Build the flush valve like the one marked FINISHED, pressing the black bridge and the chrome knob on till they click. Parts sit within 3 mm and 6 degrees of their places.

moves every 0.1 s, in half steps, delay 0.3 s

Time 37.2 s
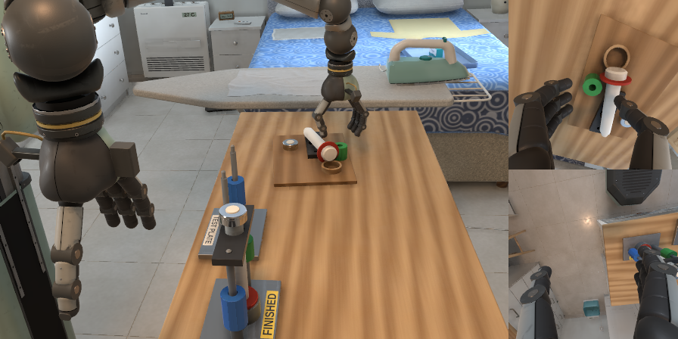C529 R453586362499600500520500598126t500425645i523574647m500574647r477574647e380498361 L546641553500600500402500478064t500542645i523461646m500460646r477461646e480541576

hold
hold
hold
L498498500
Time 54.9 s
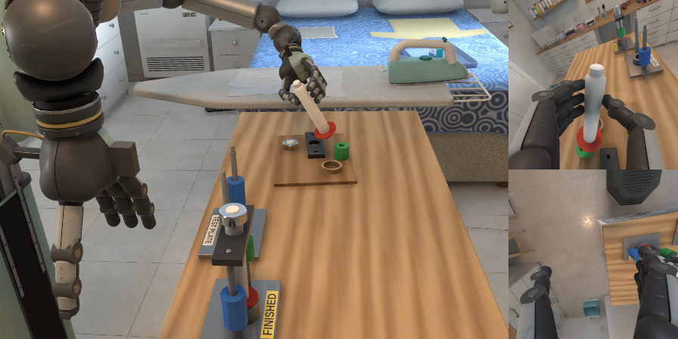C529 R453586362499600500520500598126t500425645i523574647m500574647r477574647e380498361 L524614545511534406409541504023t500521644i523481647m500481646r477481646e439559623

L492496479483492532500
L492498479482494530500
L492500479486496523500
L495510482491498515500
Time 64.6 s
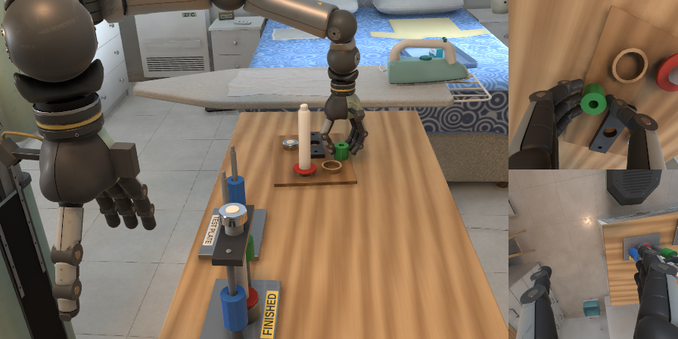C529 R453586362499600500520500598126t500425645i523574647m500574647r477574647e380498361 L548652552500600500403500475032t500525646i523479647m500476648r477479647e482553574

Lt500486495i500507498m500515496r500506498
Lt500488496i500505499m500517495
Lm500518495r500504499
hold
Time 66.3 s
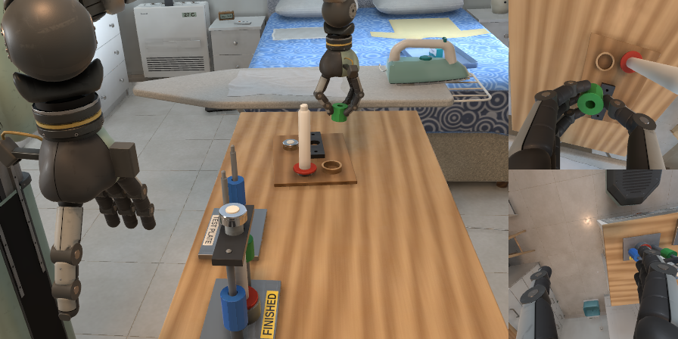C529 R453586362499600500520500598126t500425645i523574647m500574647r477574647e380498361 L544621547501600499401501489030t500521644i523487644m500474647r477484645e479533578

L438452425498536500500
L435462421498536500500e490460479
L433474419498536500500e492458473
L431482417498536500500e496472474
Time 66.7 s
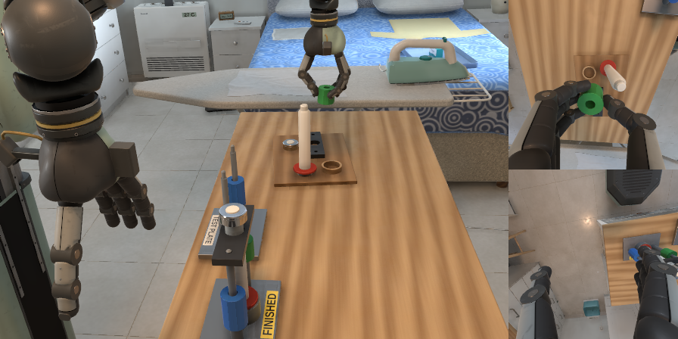C529 R453586362499600500520500598126t500425645i523574647m500574647r477574647e380498361 L533605533501600498401501516030t500521644i523487644m500474647r477484645e474519578

L429488414498536500500e502484472
L431490415498534498500e503488468
L431490415496536498500e505488463
L431490417496536498500e506488457
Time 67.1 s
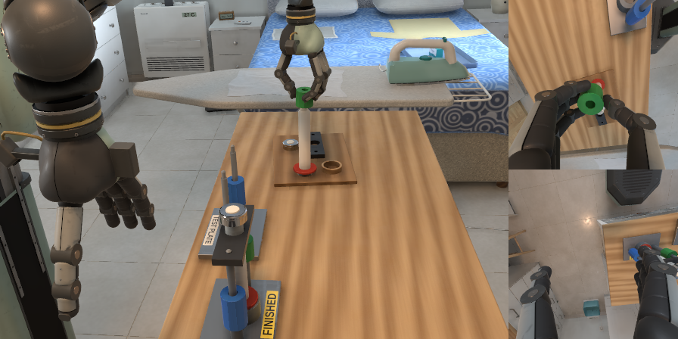C529 R453586362499600500520500598126t500425645i523574647m500574647r477574647e380498361 L519600515500600497410502543030t500521644i523487644m500474647r477484645e472511574

L431490415498536498500e506486451
L431492415498536498500e505488445
L431492415498536498500e503488442
L431494417498536498500e503490440
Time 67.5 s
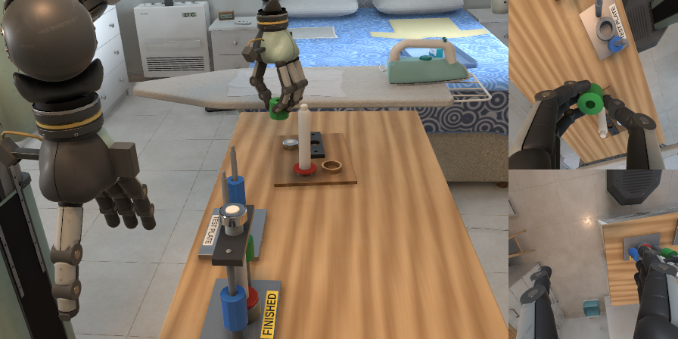C529 R453586362499600500520500598126t500425645i523574647m500574647r477574647e380498361 L505598496501600495424504565030t500521644i523487644m500474647r477484645e472507567

L431500417498536498500e503494436
L433510419496534498500
L438524427496530498500
L451534446498522500500
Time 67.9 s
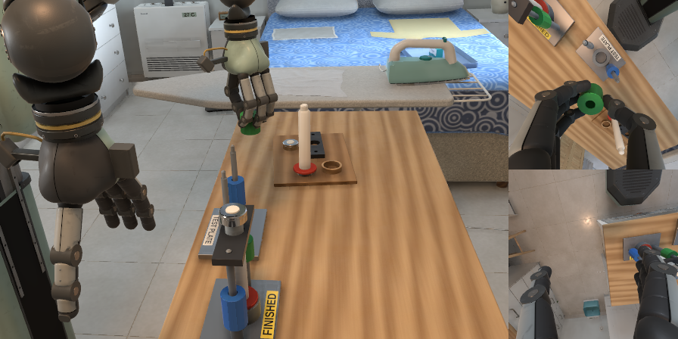C529 R453586362499600500520500598126t500425645i523574647m500574647r477574647e380498361 L490597477501600494445506583030t500521644i523487644m500474647r477484645e473504554

L474538472
L491530493
Lt500489497m500519494
L498502504
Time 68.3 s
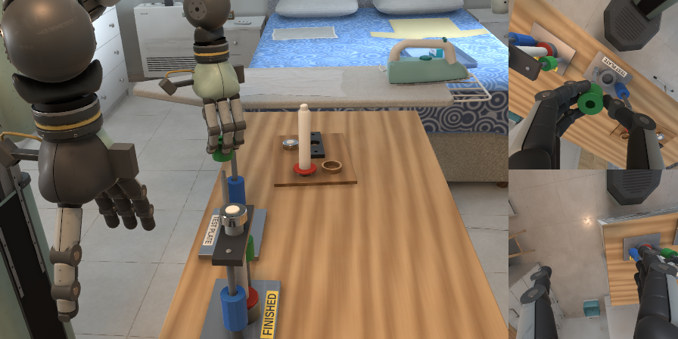C529 R453586362499600500520500598126t500425645i523574647m500574647r477574647e380498361 L478604462500600492462507592030t500521644i523487644m500474647r477484645e475507539

hold
hold
hold
hold
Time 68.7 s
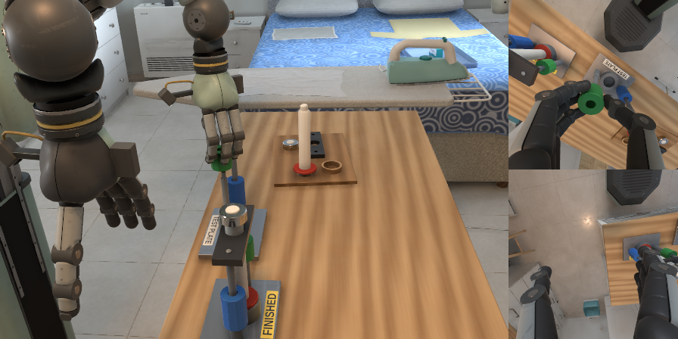C529 R453586362499600500520500598126t500425645i523574647m500574647r477574647e380498361 L478606462500600492462508592030t500522644i523488644m500474647r477484645e476509538

L500498506
hold
hold
hold
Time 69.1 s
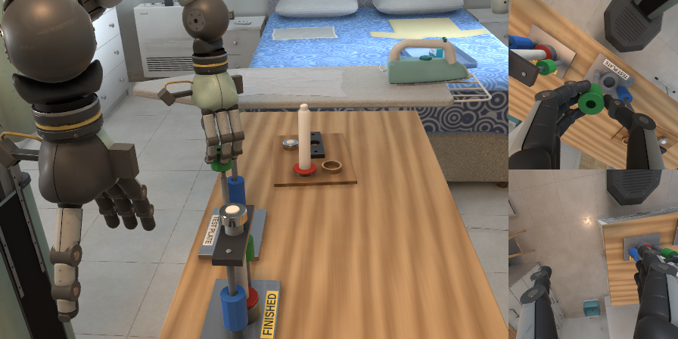C529 R453586362499600500520500598126t500425645i523574647m500574647r477574647e380498361 L478606461500600492462507592030t500522644i523488644m500474647r477484645e476509538

hold
L498500502
L498504502502500502500
L498506502504500502500
L498504502504500502500
L498506502
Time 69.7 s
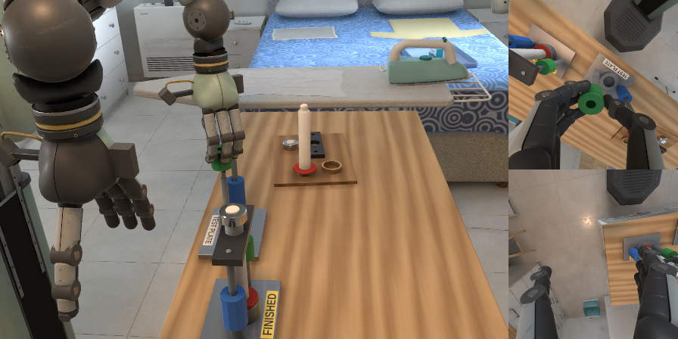C529 R453586362499600500520500598126t500425645i523574647m500574647r477574647e380498361 L478606462500600492462508592030t500522644i523488644m500474647r477484645e476509539

L496508502
L496510504
L498510504
L500508502
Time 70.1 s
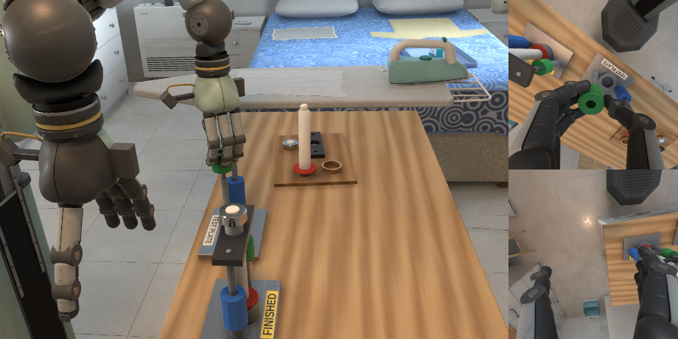C529 R453586362499600500520500598126t500425645i523574647m500574647r477574647e380498361 L478608462498600495462504592030t500522644i523488644m500474647r477484645e476509537

L498508502
L498510502
L498510502
L498510502
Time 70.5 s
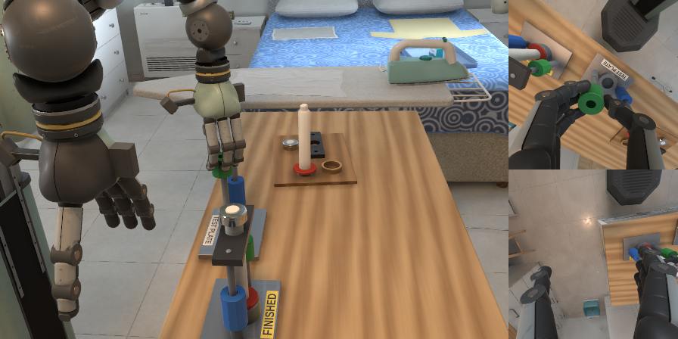C529 R453586362499600500520500598126t500425645i523574647m500574647r477574647e380498361 L478610462498600494462505592030t500522644i523488644m500474647r477484645e476511536

L498510504
L498508504
Lm500520494
hold
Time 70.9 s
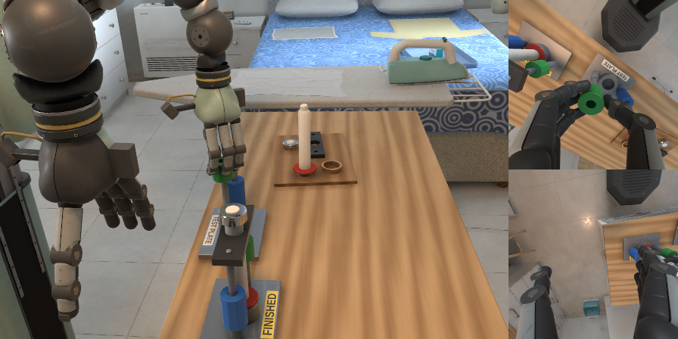C529 R453586362499600500520500598126t500425645i523574647m500574647r477574647e380498361 L478613462498600494462504592030t500522644i523488644m500474647r477484645e477513536

hold
hold
L498514502
L498532502
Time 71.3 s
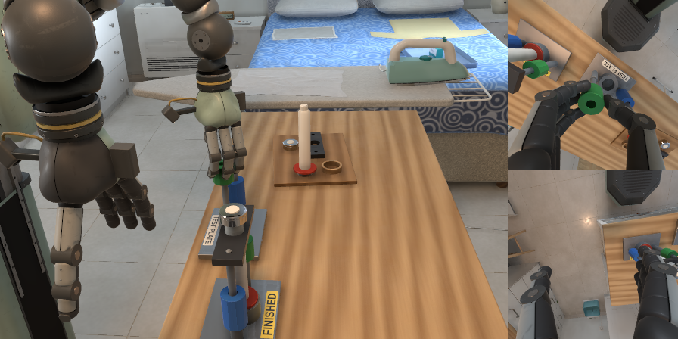C529 R453586362499600500520500598126t500425645i523574647m500574647r477574647e380498361 L478614462498600494462505592030t500522645i523488644m500475647r477485645e477513536

L498550502
L498558502
L498556502
L498548502
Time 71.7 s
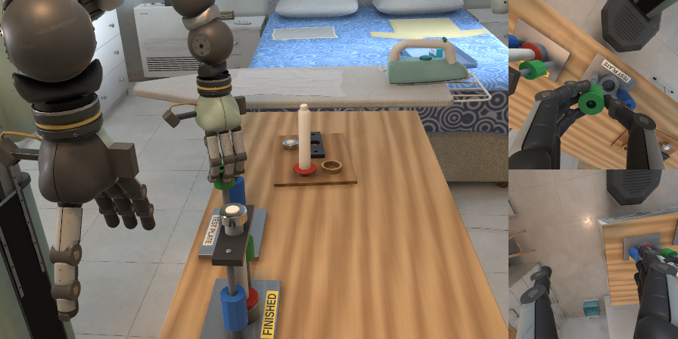C529 R453586362499600500520500598126t500425645i523574647m500574647r477574647e380498361 L478617462498600495462504592030t500522645i523488644m500475647r477485645e478515535

L496532502
L496518504
hold
L498502502
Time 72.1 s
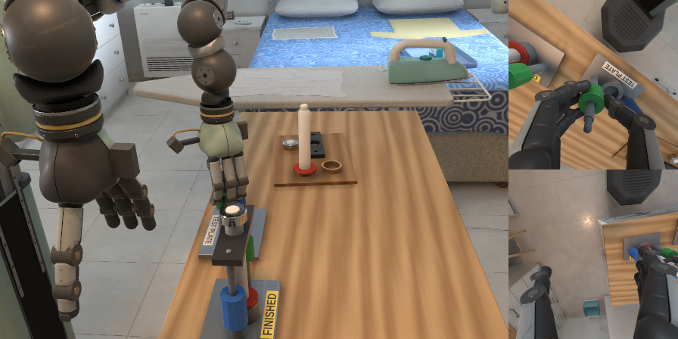C529 R453586362499600500520500598126t500425645i523574647m500574647r477574647e380498361 L478629462498600495462504592030t500522645i523488644m500475647r477485645e481523533

Le498496494
L498498502
hold
Lt500491497m500515495r500502500
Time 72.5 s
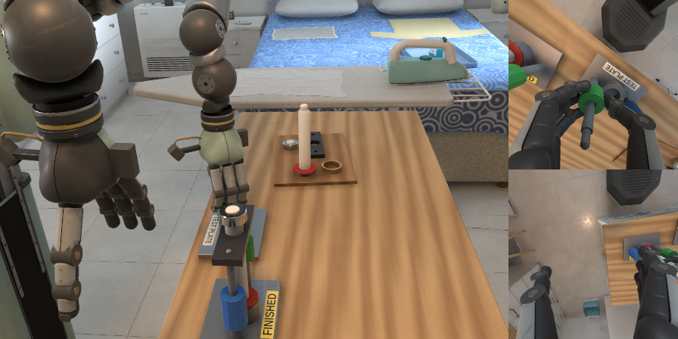C529 R453586362499600500520500598126t500425645i523574647m500574647r477574647e380498361 L478632462498600495462504592030t500522645i523488644m500475647r477485645e481525532

Lt500497499m500505499r500501500
L498500502t500501500m500499500r500499500
Li500499500
L498502504t500501500i500498500m500499500r500499500
L498502504t500501500r500498500
L498498502t500503500i500496500m500498500r500496500
L498480502t500508500i500490501m500494499r500490500
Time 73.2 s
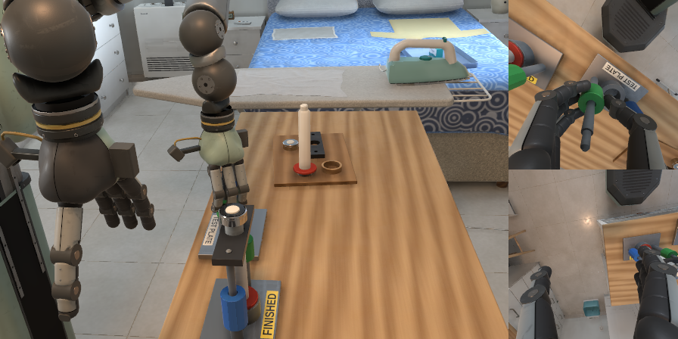C529 R453586362499600500520500598126t500425645i523574647m500574647r477574647e380498361 L478632462498600495462505592033t500524645i523487644m500473647r477484645e481524532

L498458504t500510500i500484502m500491499r500487501
L501430508t500512500i500482502m500490499r500485501
L503408514500502500500t500512500i500483502m500490500r500485502e482446524
L510402525502514500500i500488501r500489501e476436530
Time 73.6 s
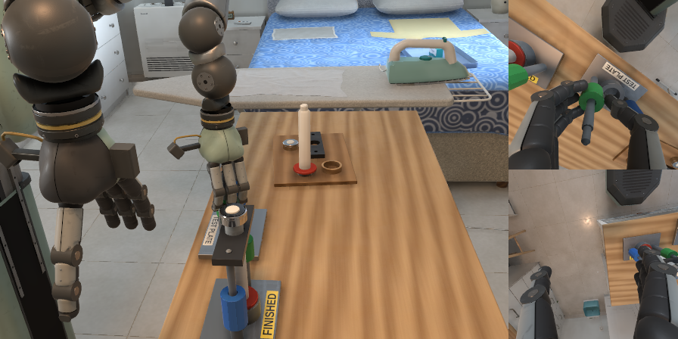C529 R453586362499600500520500598126t500425645i523574647m500574647r477574647e380498361 L478629462499600494462505592040t500528645i523481645m500470647r477478645e481523532

L521406538502526498500t500506500i500492500m500497500e475440540
L533418553502532498500r500497500e476448552
L540434569502534498500m500501500e479460558
L547452582502536498500e481470562
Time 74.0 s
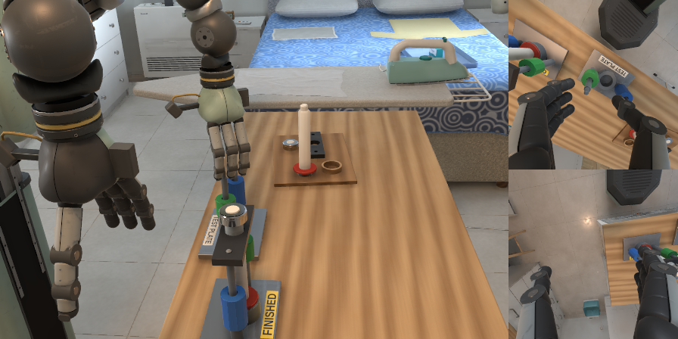C529 R453586362499600500520500598126t500425645i523574647m500574647r477574647e380498361 L480610466499600495469504595062t500539645i523463647m500459647r477462647e477512538

L551470588502536498500e483480562
L556486592502536498500e485488557
L554496592504536498500
L554504590504536498500
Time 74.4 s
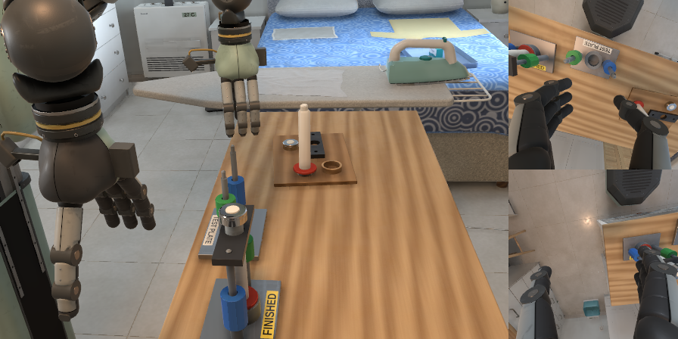C529 R453586362499600500520500598126t500425645i523574647m500574647r477574647e380498361 L490598481499600496494504600064t500541645i523460647m500460647r477461647e472503552

L554510590502536498500
L556512592502536498500e491504539
L554512592504536498500e495512537
L554512592504536498500e501524538
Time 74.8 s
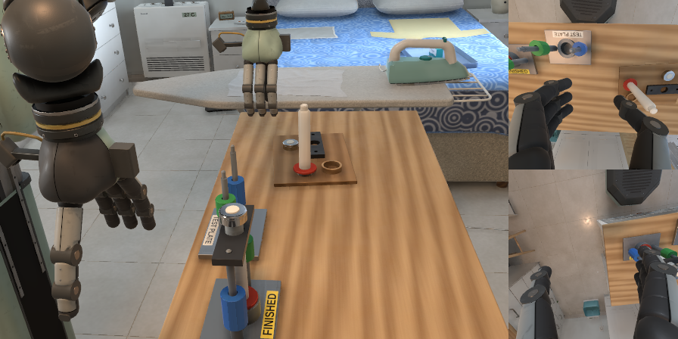C529 R453586362499600500520500598126t500425645i523574647m500574647r477574647e380498361 L504598503499600497525503597064t500541645i523460646m500460647r477461647e469502568

L554514590502534498500e501522534
L551520586502534498500e502524530
L544526577504530498500e508532523
L528530552502518500500
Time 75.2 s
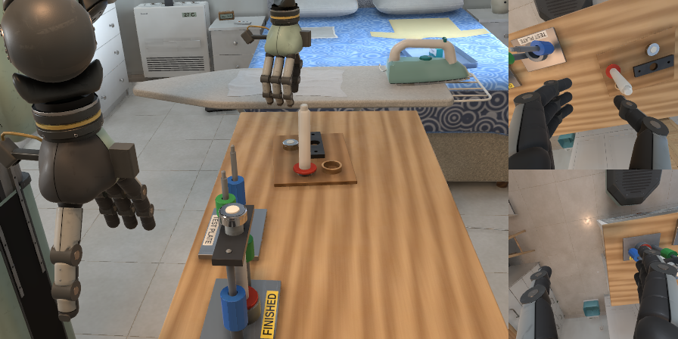C529 R453586362499600500520500598126t500425645i523574647m500574647r477574647e380498361 L514600520499600499546501589064t500541645i523460646m500460647r477461647e468504575

L512528521
L500518506
hold
hold
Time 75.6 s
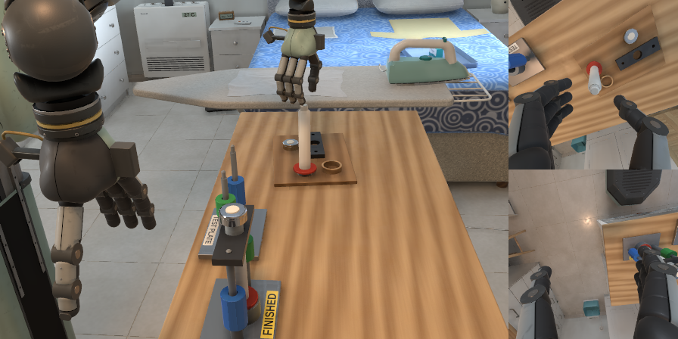C529 R453586362499600500520500598126t500425645i523574647m500574647r477574647e380498361 L522606534499600500561501579064t500541645i523460646m500460647r477461647e468510581

hold
L498524500500500498500t500498500i500502500m500502500r500502500e512526503
L496548498t500495500i500505500m500505500r500505500e519542506
L496554500t500491500i500509500m500509500r500509500
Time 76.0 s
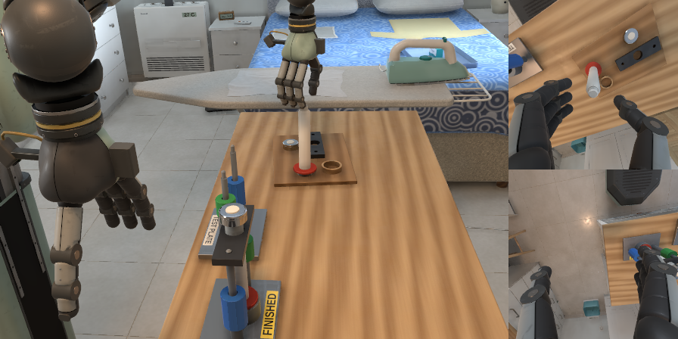C529 R453586362499600500520500598126t500425645i523574647m500574647r477574647e380498361 L522608534499600500561501579064t500541645i523460646m500460647r477461647e469511581

L498540502500500498500t500489500i500511500m500511500r500511500
L498524502t500488500i500512500m500512500r500512500
Lt500488500i500512500m500512500r500512500
Lt500488500i500512500m500512500r500512500
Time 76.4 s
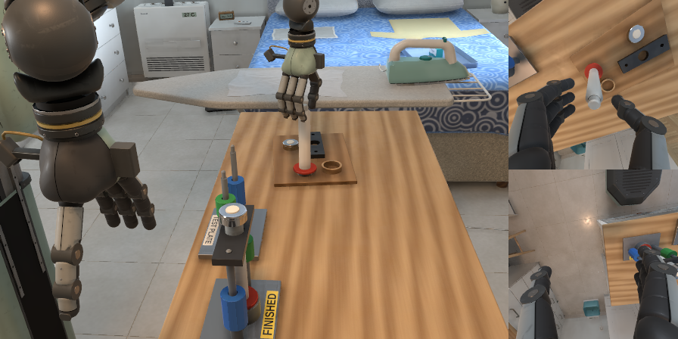C529 R453586362499600500520500598126t500425645i523574647m500574647r477574647e380498361 L522617533500600500561500579053t500536645i523465647m500465647r477466647e472517582

Lt500491500i500508500m500508500r500507500
Lt500496499i500502499m500503499r500502499
Lt500492497i500503498m500504498r500504498
Lt500488495i500505498m500507497r500506498
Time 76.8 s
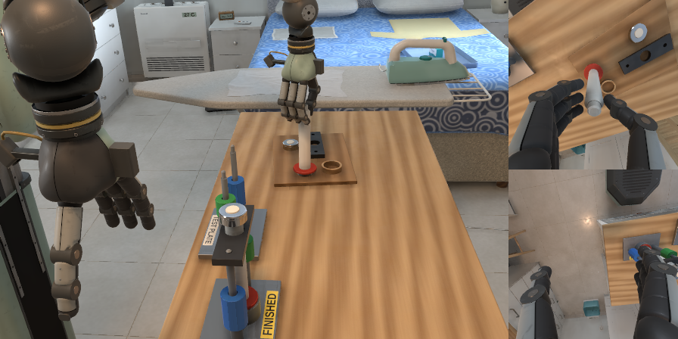C529 R453586362499600500520500598126t500425645i523574647m500574647r477574647e380498361 L522619533501600500561500579025t500523645i523480647m500480647r477481647e472519582

Lm500508498
Lt500491497m500510497
Li500503500m500512497
Lr500502500
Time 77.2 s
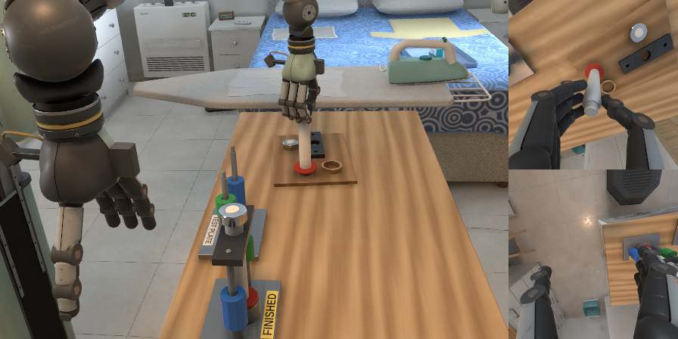C529 R453586362499600500520500598126t500425645i523574647m500574647r477574647e380498361 L522619533501600500561500579023t500518643i523484645m500478647r477486645e472519582

hold
Lt500492498m500513496
hold
L498496502
L496478502
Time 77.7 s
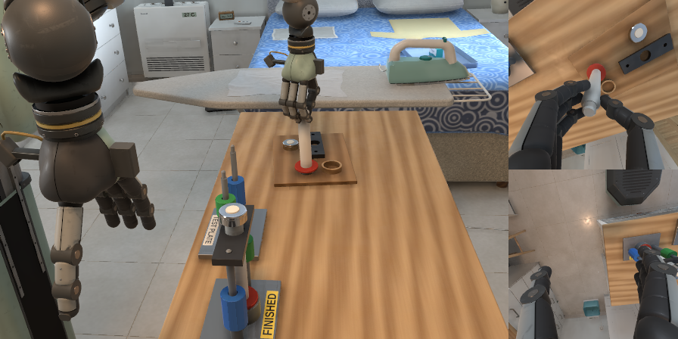C529 R453586362499600500520500598126t500425645i523574647m500574647r477574647e380498361 L522619533501600500561500579023t500518643i523487645m500478647r477488645e472519582

L496454500
L494424495t500491497i500501500m500514496r500501500
L489404489500502500500
L482396479500512502500e482446477
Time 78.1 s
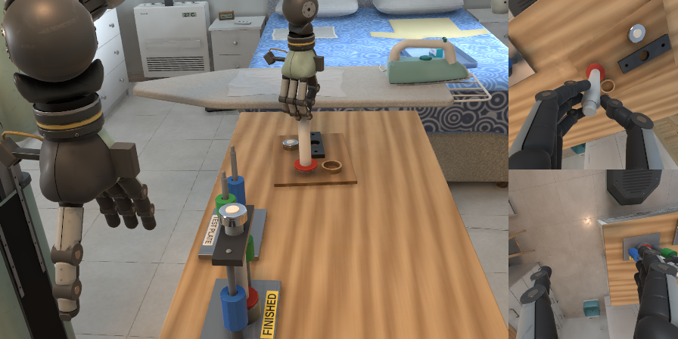C529 R453586362499600500520500598126t500425645i523574647m500574647r477574647e380498361 L522616534501600500561500579023t500518644i523487645m500478647r477488645e472518583

L475398470500524502500e479438468
L471400460500532502500e472430458
L464406453500534504500e474434454
L457412445500534504500e472436448
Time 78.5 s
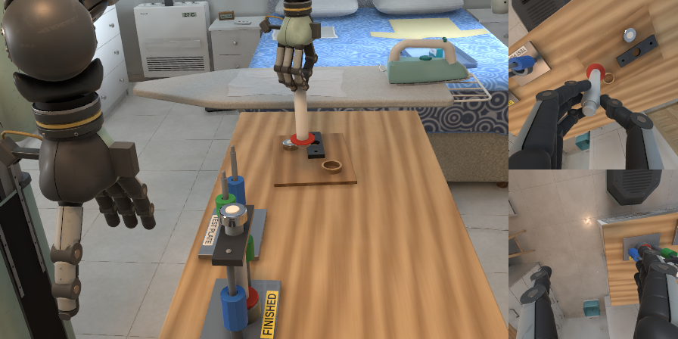C529 R453586362499600500520500598126t500425645i523574647m500574647r477574647e380498361 L519593529500600500568500573022t500518644i523488645m500478647r477489645e466506580

L455420442500534504500e467438445
L453424438500534504500i500501500m500516496r500501500e467446447
L451428436498534502500e474458448
L450432432498534502500e472462448
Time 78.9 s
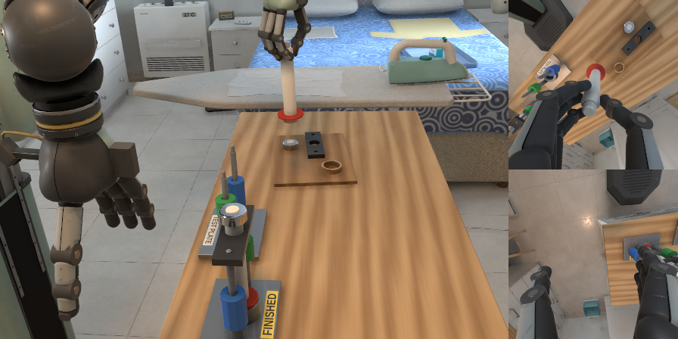C529 R453586362499600500520500598126t500425645i523574647m500574647r477574647e380498361 L512576519498600500583502556022t500517644i523488645m500477647r477489645e461494573

L448436430498534504500e461456439
L446440428498536504500e459458437
L444446424496536504500e467468441
L441460421496534504500
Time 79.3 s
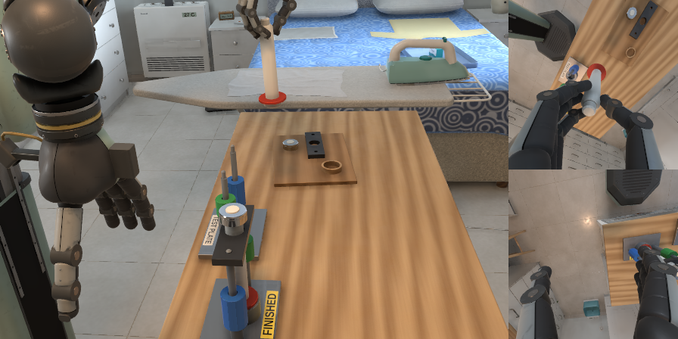C529 R453586362499600500520500598126t500425645i523574647m500574647r477574647e380498361 L502561504496600500594504533022t500518644i523489645m500478648r477490645e454484562

L439480421496534502500
L448520430496532502500
L459556443496530502500
L473580464498522502500
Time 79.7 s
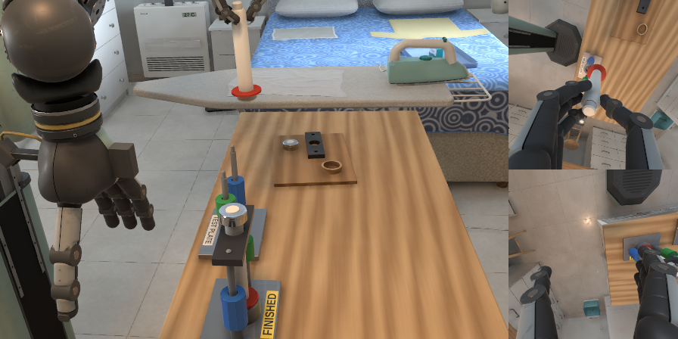C529 R453586362499600500520500598126t500425645i523574647m500574647r477574647e380498361 L490551486493600500600507507022t500518644i523489645m500478648r477490645e446476550

L485588483498512502500
L492572497
L496544502t500491498m500516495
L496520502
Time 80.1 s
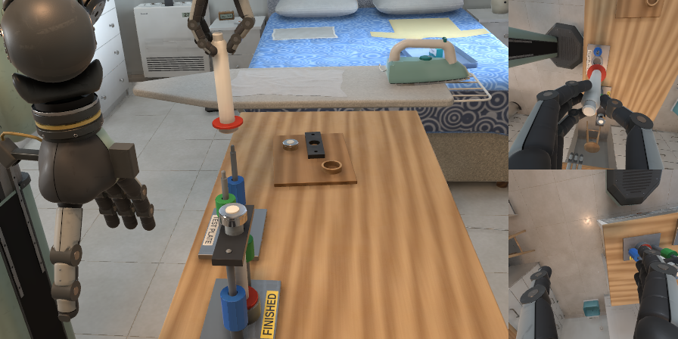C529 R453586362499600500520500598126t500425645i523574647m500574647r477574647e380498361 L482564474492600500599508488022t500518644i523489645m500478648r477490645e451480545

L496504502
hold
Li500501500m500517494r500501500
L498502504498500500500t500491497m500516494
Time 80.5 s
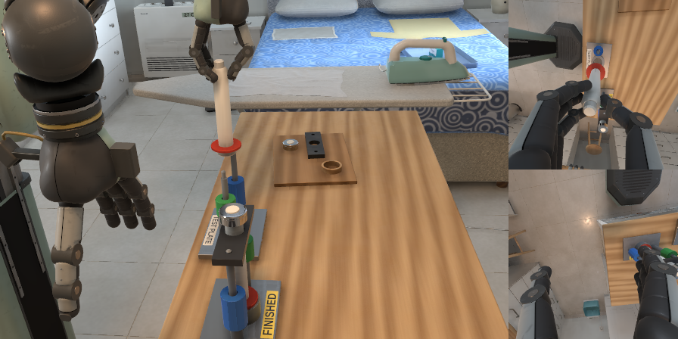C529 R453586362499600500520500598126t500425645i523574647m500574647r477574647e380498361 L482573474491600499599509487022t500518645i523489645m500478648r477490645e457485545

L497514506t500492497m500515495
L495532508498500498500m500514495r500499500
L495554508498500498500t500493498i500499500m500513496
L497572508496500498500
